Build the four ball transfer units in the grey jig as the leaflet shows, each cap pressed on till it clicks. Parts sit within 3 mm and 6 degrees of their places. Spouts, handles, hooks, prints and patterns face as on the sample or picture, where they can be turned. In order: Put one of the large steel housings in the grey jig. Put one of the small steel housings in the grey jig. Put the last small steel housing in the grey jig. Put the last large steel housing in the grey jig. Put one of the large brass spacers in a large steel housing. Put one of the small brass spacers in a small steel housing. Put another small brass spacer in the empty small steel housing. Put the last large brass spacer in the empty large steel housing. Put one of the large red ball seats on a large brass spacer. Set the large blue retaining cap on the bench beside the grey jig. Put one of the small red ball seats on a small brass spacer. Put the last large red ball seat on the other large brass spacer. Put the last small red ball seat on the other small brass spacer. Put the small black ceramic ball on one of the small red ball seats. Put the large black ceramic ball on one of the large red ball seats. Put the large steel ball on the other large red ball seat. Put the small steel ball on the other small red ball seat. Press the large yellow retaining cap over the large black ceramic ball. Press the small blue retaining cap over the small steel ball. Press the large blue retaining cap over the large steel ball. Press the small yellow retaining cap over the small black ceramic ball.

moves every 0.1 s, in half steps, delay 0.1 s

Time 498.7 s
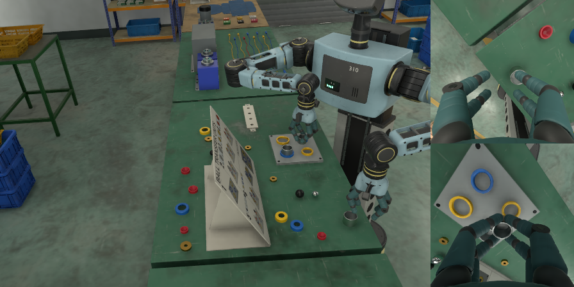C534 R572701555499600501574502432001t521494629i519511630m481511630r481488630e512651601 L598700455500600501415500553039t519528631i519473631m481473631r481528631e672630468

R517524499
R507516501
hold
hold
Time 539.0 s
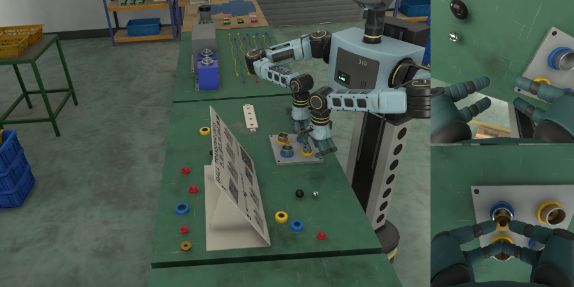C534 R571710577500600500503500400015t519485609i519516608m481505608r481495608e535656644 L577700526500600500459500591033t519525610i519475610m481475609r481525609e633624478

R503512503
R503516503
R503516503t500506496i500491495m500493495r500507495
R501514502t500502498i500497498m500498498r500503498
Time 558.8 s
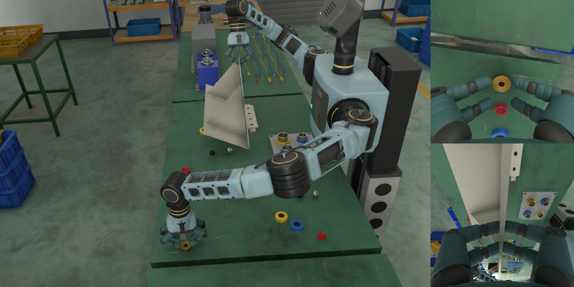C534 R514644603501596470600500504000t519495607i519508607m481505607r481493607e566636653 L462717444500600500401500484026t519521609i519479609m481479609r481521609e534640426

hold
hold
hold
hold
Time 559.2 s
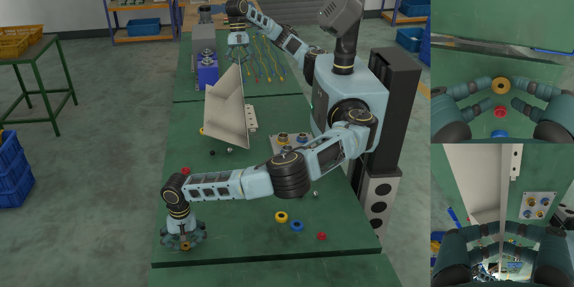C534 R514644603501596470600500504000t519495607i519508607m481505607r481493607e566636653 L462718444500600500401500484026t519521609i519479609m481479609r481521609e534641426

hold
hold
L504498498
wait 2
L504500498
hold
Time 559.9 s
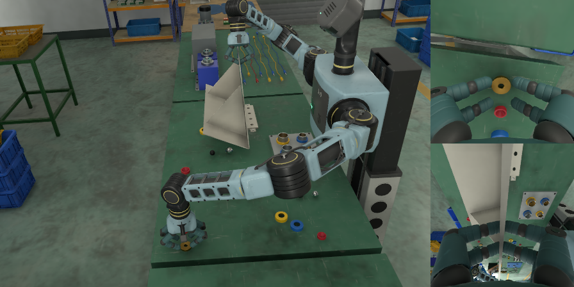C534 R514644603501596470600500504000t519495607i519508607m481505607r481493607e566636653 L462718444500600500401500484026t519521609i519479609m481479609r481521609e534641426

hold
L504506500
Rt500510493i500483480m500483480r500514491 L505512502
L506518504
L503520503t500495500i500505500m500505500r500495500
L503518501
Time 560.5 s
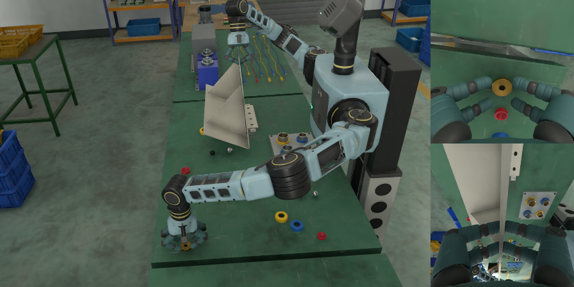C534 R514644603501596470600500504000t519495607i519508607m481505607r481492607e566636653 L463720444500600500401500484026t519521609i519479609m481479609r481521609e534642426

L502512499500500500500t500495500i500505500m500505500r500495500
Lt500495500i500505500m500505500r500495500
Lt500495500i500505500m500505500r500495500
Lt500495500i500505500m500505500r500495500
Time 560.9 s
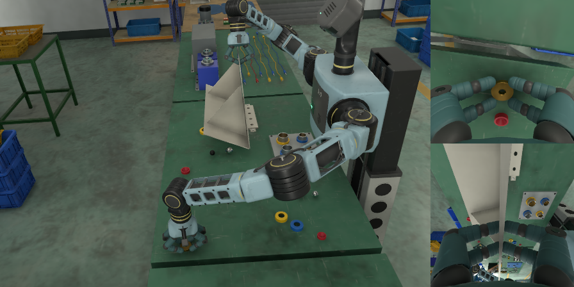C534 R514644603501596470600500504000t519495607i519508607m481505607r481492607e566636653 L463723444500600500401500484014t519515609i519484609m481485609r481516609e534643427

Lt500495500i500505500m500499500r500495500
Lt500495500i500505500r500500499
L502502499t500494499i500500499r500500499
Lt500494499
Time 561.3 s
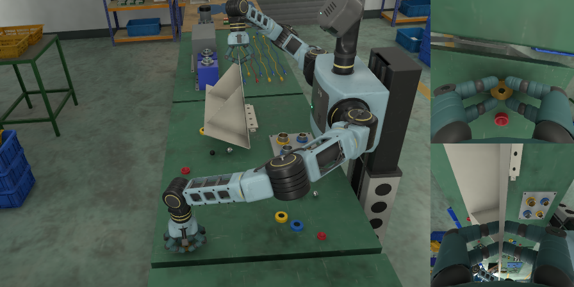C534 R514644603501596470600500504000t519495607i519508607m481505607r481492607e566636653 L463722444500600500401500484007t519510610i519487610m481485610r481513610e534643427

Lt500498498i500503498m500504498r500496498
Lt500497496i500508495m500509495r500492495
Lt500495494i500512492m500513491r500489492
L502494499t500494494m500514491r500488492
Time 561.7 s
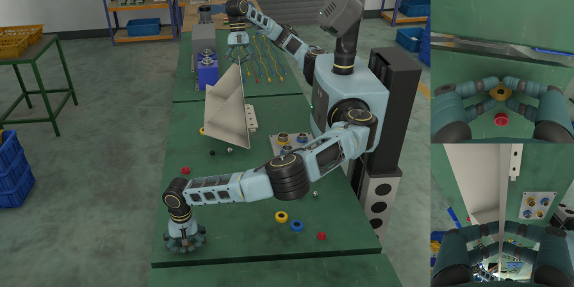C534 R514644603501596470600500504000t519495607i519508607m481505607r481492607e566636653 L463722444500600500401500484003t519508609i519489609m481484610r481513609e534643427

L504484498i500511492
L505466502t500496496i500510493m500512492r500489493
L510446507500502500500t500496497i500508495m500510493r500491494
L522430521
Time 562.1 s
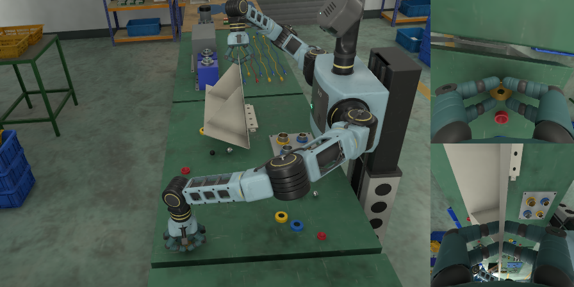C534 R514644603501596470600500504000t519495607i519508607m481505607r481492607e566636653 L463721444500600500401500484002t519508608i519489609m481484610r481513609e534642426

L542422540500504500500m500511493r500490493
L563428562i500509493m500512492r500489492
L577442579t500495496i500510493m500513491r500488492
L589460589499502498500t500494496i500511492r500487491
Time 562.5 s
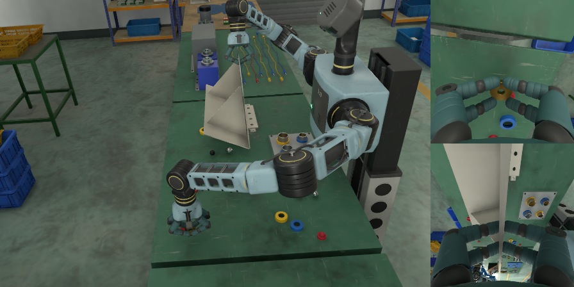C534 R514644603501596470600500504000t519495607i519508607m481505607r481492607e566636653 L468709450499600500401499485002t519508608i519489609m481484610r481513610e538636422

L593474594e517476488
L596486597501504497500
L597494599
L597498599
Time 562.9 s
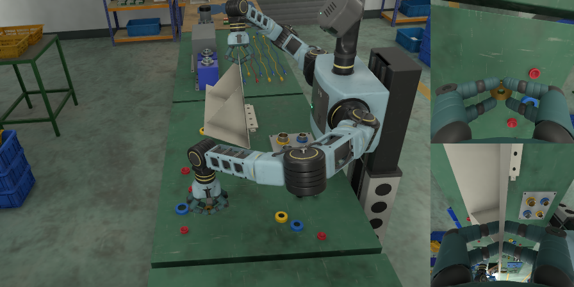C534 R514644603501596470600500504000t519495607i519508607m481505607r481492607e566636653 L485704467499600499401499487002t519508608i519489609m481484610r481513610e542632419

L596498597502504499500
L596500597
L596500597
L597500599501502497500
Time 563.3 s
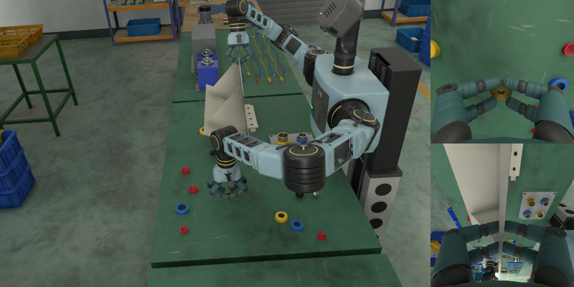C534 R514644603501596470600500504000t519495607i519508607m481505607r481492607e566636653 L498703481499600499401499489001t519507608i519490608m481484610r481513610e541631420

L597500599501504497500
L597500599e455486556
L597500599
L596500597502502499500
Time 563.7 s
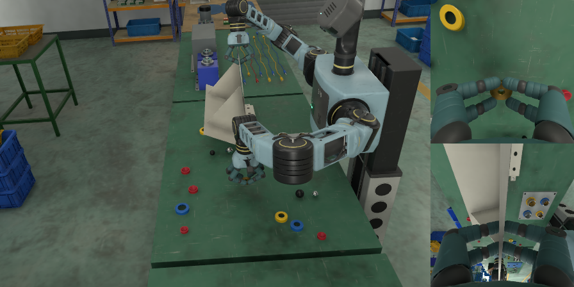C534 R514644603501596470600500504000t519495607i519508607m481505607r481492607e566636653 L514704497500600499400500490001t519507608i519490608m481484610r481513610e535630427

L598500596
L596500597502504499500
L595498600
L594500602502504499500
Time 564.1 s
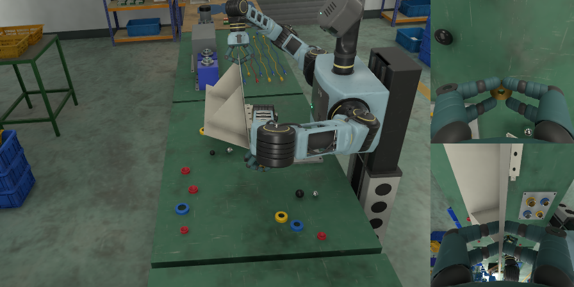C534 R514644603501596470600500504000t519495607i519508607m481505607r481492607e566636653 L529704514500600499400499491001t519507608i519490608m481484610r481513610e527628440

L593500603
L590500606e477500633
L584498609504502498500
L574500609504504498500
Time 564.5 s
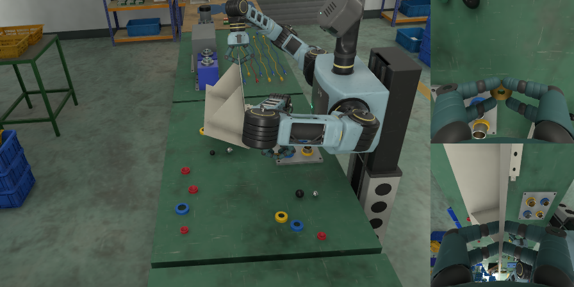C534 R514644603501596470600500504000t519495607i519508607m481505607r481492607e566636653 L544704530499600499400499493001t519507608i519490608m481484610r481513610e520628461

L559504607
Rt500509494i500483479m500483479 L544510592502504499500
L529520570
L519526546
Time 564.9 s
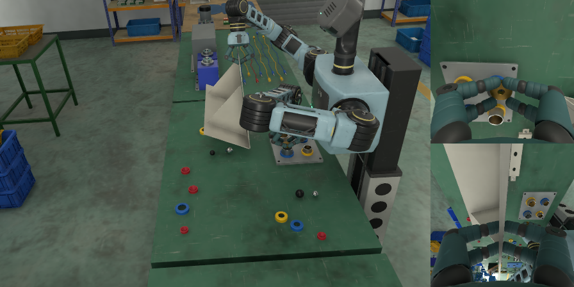C534 R514644603501596470600500504000t519495607i519508607m481505607r481492607e566636653 L555705550500600499400500495001t519507608i519490608m481484610r481513610e522630486

L511524524502502499500
L506518508
L503510501
hold
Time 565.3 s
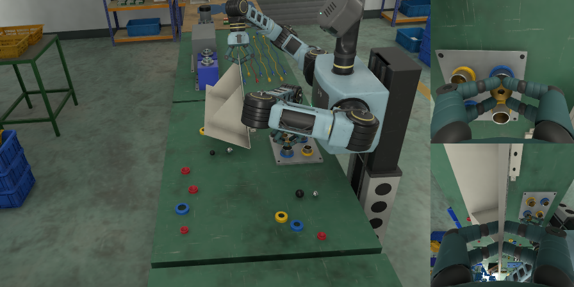C534 R514644603501596470600500504000t519495607i519508607m481505607r481492607e565636653 L556708554500600499400500496001t519507608i519490608m481484610r481513610e522632489

hold
hold
L504500498
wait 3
L502500490503500501500
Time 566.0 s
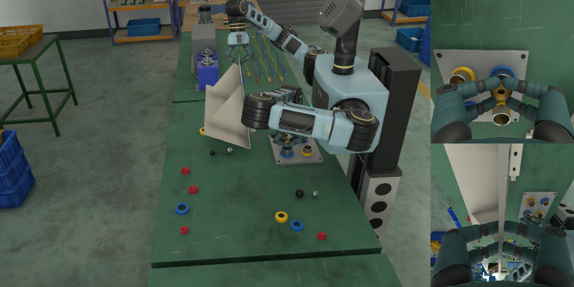C534 R514644603501595470600500504000t519495607i519508607m481505607r481492607e566636653 L556709554500600500400500496001t519507608i519490608m481484610r481513610e522632489

L504502485
L505506482
L504510485
L504512489
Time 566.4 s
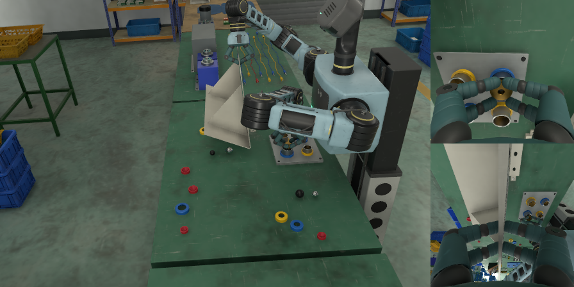C534 R514644603501595470600500504000t519495607i519508607m481505607r481492607e566636653 L556710553500600501400500496001t519507608i519490608m481484610r481513610e522632488

L502512495t500495496i500510493
L503510497t500499497i500505495m500509493r500492493
L501508497t500507500i500496499m500501497r500501497
Lt500513501i500490501m500495499r500507499
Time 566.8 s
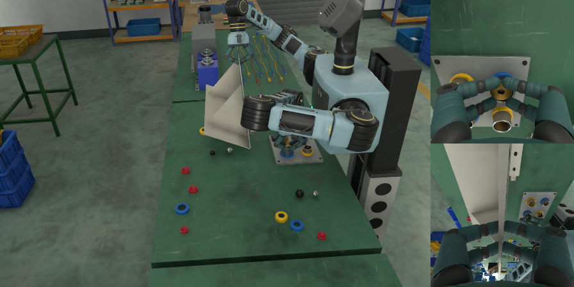C534 R514644603501595470600500504000t519495607i519508607m481505607r481492607e566636653 L557712552500600501400500496001t519507608i519490608m481484610r481513610e522633487

L501504497t500514502i500488502r500508499
Lt500508501m500493501
Lm500497501
Lr500501500
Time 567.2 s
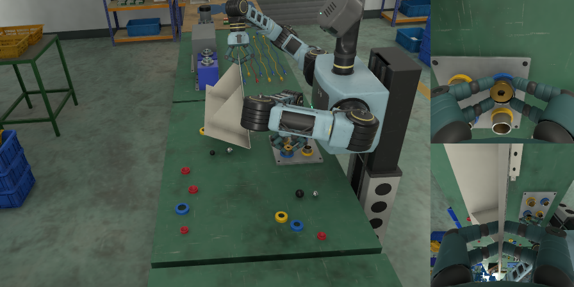C534 R514644603501595470600500504000t519495607i519508607m481505607r481492607e566636653 L557712551500600501400500496024t519521609i519480609m481480609r481520609e522633487

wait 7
L504498500t500495500i500505500m500505499r500495500
L504496500498500501500
Lt500495500i500505500m500505499
Lt500495500i500505500m500505500r500495500
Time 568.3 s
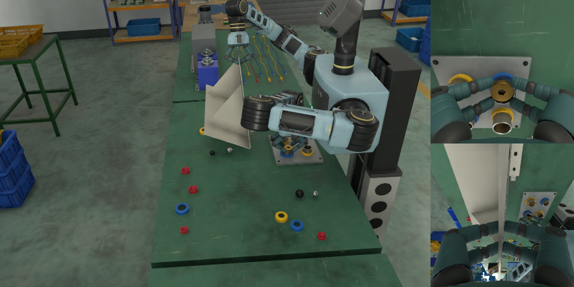C534 R514644603501595470600500504000t519495607i519508607m481505607r481492607e566636653 L557712552500600500400500496020t519518609i519481609m481481609r481518609e522633488

Lt500495500i500505500m500505500r500495500
Lt500495500i500505500m500505500
Lt500495500i500505500m500505500r500495500
Lt500501500i500505500m500499500r500501500
